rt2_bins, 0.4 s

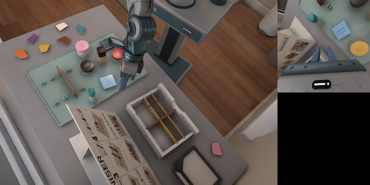R 609 100 97, 36 7 -93, -78 -52 -34, 24. Camera 904 291 721, -44 -18 -88, -60 78 14

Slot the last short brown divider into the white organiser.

0 145 70 128 137 137 74 187
